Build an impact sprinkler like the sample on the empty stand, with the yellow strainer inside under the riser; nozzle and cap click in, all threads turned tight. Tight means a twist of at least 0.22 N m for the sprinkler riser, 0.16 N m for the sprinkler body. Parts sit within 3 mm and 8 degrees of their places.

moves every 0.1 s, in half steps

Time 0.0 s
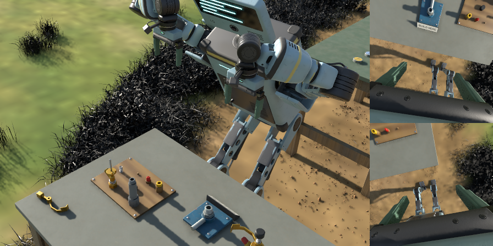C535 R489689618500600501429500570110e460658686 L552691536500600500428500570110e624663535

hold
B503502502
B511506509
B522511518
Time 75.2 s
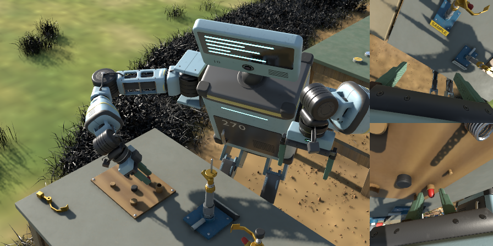C535 R475768536564577502497499600036e428712610 L586691464500600500409501542110e654663487

hold
R500498500500500500464
hold
hold
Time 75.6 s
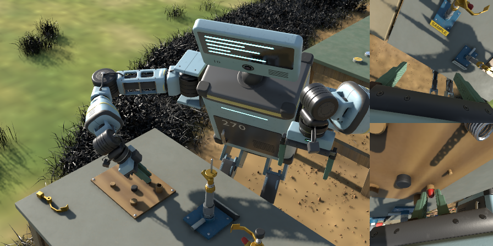C535 R475767536564577502497499600014e428712610 L586691464500600500409501542110e654663487

hold
hold
hold
R500486500
R500470500
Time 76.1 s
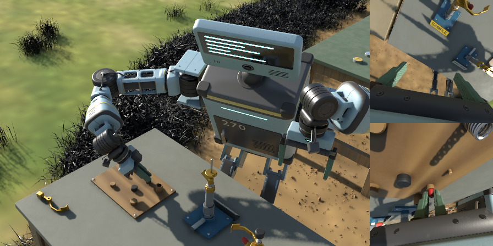C535 R475766536564577502497499600013e428711610 L586691464500600500409501542110e654663487

R501470498497498501500e499482504
R507472494491492501500e499484497
R524450481470470506500
R544428467448448513500
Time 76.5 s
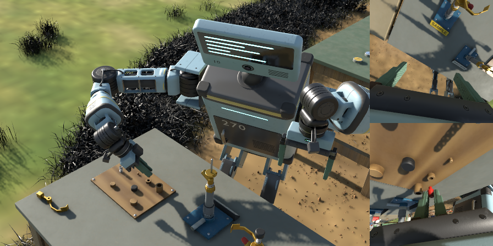C535 R477758534563578501487510599013e428708610 L586691464500600500409501542110e654663487

R554422458436434517500
R557430455435428521500
R557436455436424523500
R557436455438424524500e505478440
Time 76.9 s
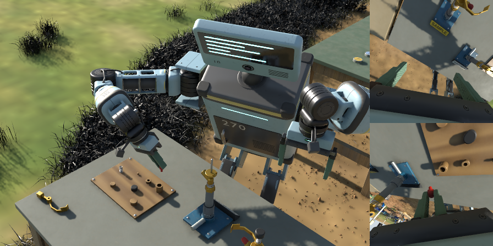C535 R490742525552585491437545563013e428705599 L586691464500600500409501542110e654663487

R557436455441422527500e509470435
R559436456442422530500e516468427
R557436455446422531500e522466425
R557438457449420534500e527466422
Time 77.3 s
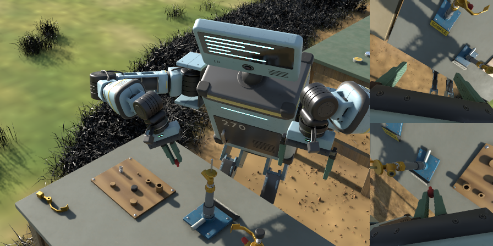C535 R502728515542589481409541494013e432698584 L586691464500600500409501542110e654663487

R555436456452420538500e533460423
R554440458456424537500e539462425
R545450465465438530500e534464444
R530466477477458521500e525478462
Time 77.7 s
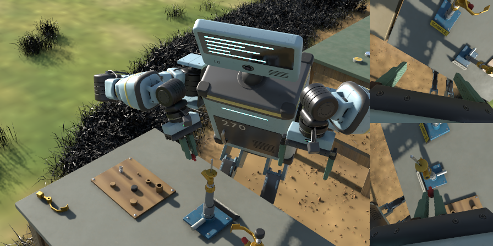C535 R514716506531591472423507437013e439689568 L586691464500600500409501542110e654663487

R513482488488478510500e513490481
R503496497
hold
hold
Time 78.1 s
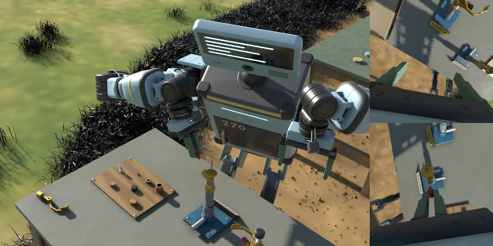C535 R516713505530591470429500429013e441688566 L586691464500600500409501542110e654663487

R503522499500498500500
R504542495502496501500
R505544493503496499500
R507536492
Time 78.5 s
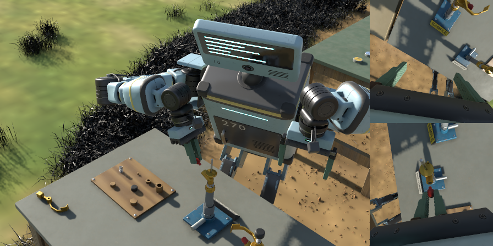C535 R516720504531591472431501428013e441692565 L586691464500600500409501542110e654663487

R510526491
R511514489
R513510488
R513510488
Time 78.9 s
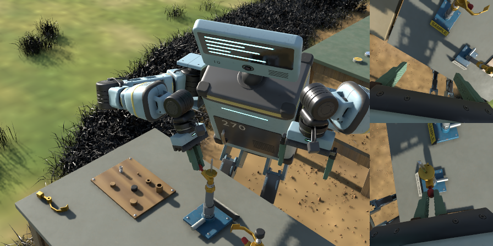C535 R519724502531591472431501428013e442694563 L586691464500600500409501542110e654663487

R510508491
hold
hold
hold
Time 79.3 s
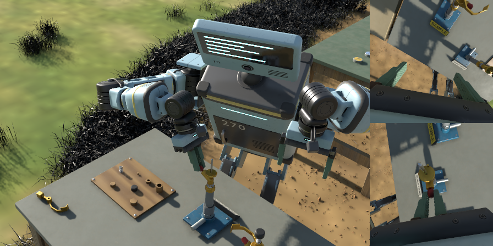C535 R519724501531591472431501428013e442694562 L586691465500600500409501542110e653663487

R503502497
R500500500501498498510
hold
R500500500498500499500
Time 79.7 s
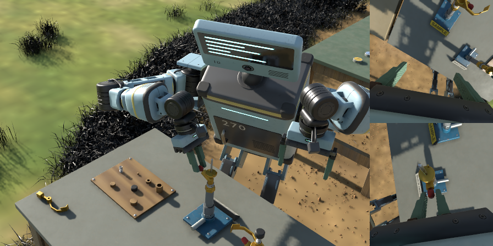C535 R519724501532591473431502427023e442694562 L586691464500600500409500542110e654663487

hold
R497500503
R493496508
R486494514e489492517
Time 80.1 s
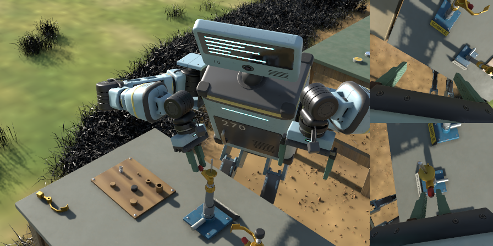C535 R519724502532591472431501427023e441694563 L586691464500600500409500542110e654663487

R481492516
R484494515
R490498509
hold
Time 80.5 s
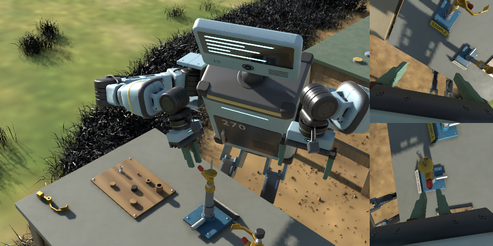C535 R515722505532590471431501427023e439694567 L586691464500600500409501542110e654663487

hold
R500500500500500500477
hold
hold
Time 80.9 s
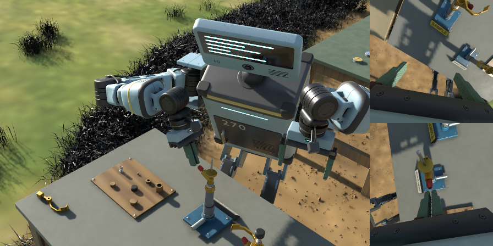C535 R515722505532591471431501427000e439694567 L586691464500600500409501542110e654663487

hold
R501500498
R507504494
R511506489
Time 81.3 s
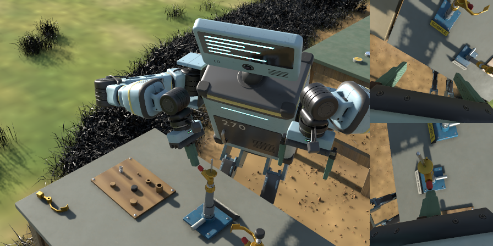C535 R516723504532591471431501427000e439694566 L586691464500600500409501542110e654663487

R513508488
R516510487
R520514482
R522514481
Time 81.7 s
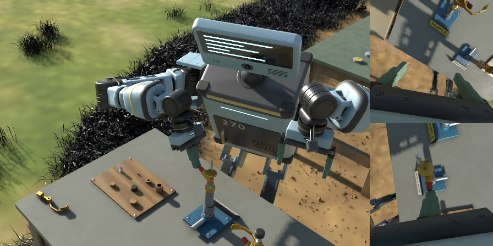C535 R517724503531591472431501428000e441694564 L585691465501600499409501542110e653663487

R520510482
hold
hold
R503500497499500497500
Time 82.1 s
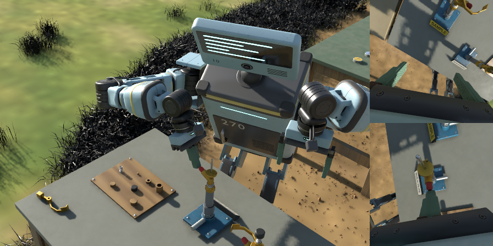C535 R517724503530591472431501428000e441694563 L585691465501600499409501542110e654663487

R482494513500504496510
R442496523508524495506
R403506530519546490506e459506575
R387522524524562488500e464508579
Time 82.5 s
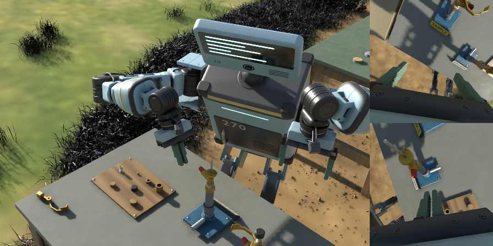C535 R503724508529592474416511447006e436695573 L586691465500600500409500542110e654663487

R388534514528570487505e473512567
R391538506530574488500e478516558
R390540504528578489504e484512549
R389540506527578491500
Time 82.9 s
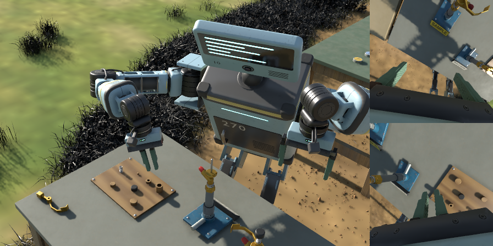C535 R478733509524595479403525505015e431698587 L586691464500600500409500542110e654664487

R389538506526578493504
R390540504524578494500
R390542504523580496504
R389540506521580495500
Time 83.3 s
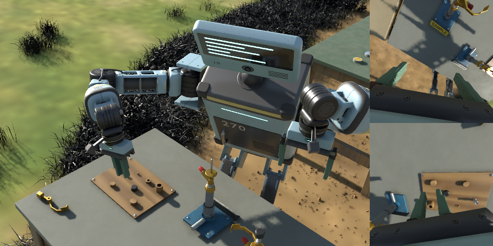C535 R457741510518597484421524556023e429701593 L586691464500600500409500542110e653664487

R389540506520580497504e498504510
R389540506518580498500e499500502
R390540504517580500504e501502498
R389540506517580500500
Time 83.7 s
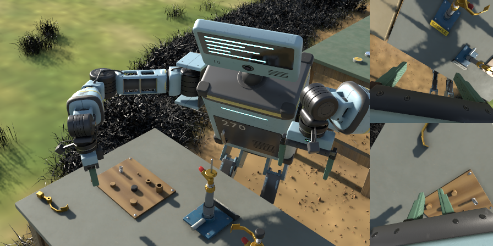C535 R429751511511599490476512596031e429702594 L586691464500600500409501542110e654663487

R390538504515582501504
R390540504514582503500
R390540504513580505503
R392540503511580506500
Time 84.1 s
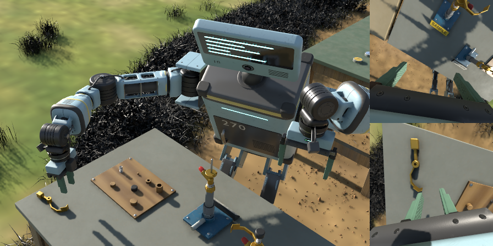C535 R405760513505600497537501593038e430704588 L586691464500600500409501542110e654663487

R397536502508576507500
R418528502506560507500
R442520500504542506500
R471510498502522505500
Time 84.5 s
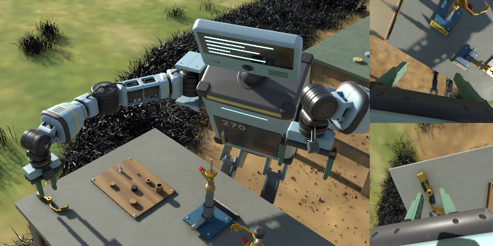C535 R389765513501600500571499570038e434706577 L586691464500600500409501542110e654663487

R493502497501506503503
hold
hold
hold
hold
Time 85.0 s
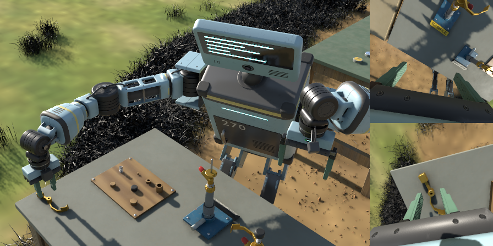C535 R389765513500600501572500570041e434707576 L586691464500600500409501542110e654663487

R503520491500502500500
R506538485
R505542487500502500500
R501532496
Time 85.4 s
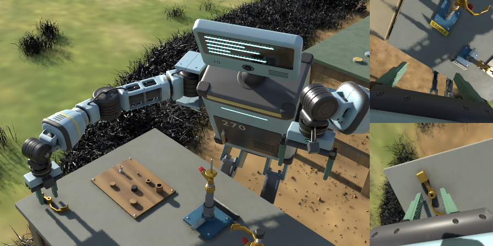C535 R389772511500600501573500569041e435710573 L586691464500600500409501542110e654663487

R500518500
hold
hold
R502500501500500500460
